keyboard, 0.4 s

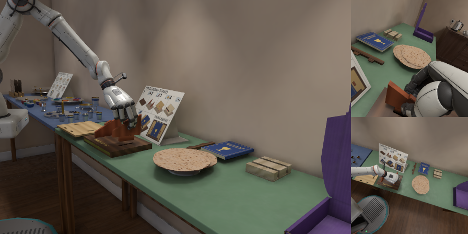R -207 296 1217, 18 97 17, 64 1 -77, 8, tips 21 51 177, 34 80 178, 9 81 178, -14 61 79, -31 59 72. Base. Camera 419, 1 20 98, 100 -4 0

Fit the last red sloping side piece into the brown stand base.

> a1 f5 w1 j1 x8 thumb 1 3 -1 index 0 -3 -1
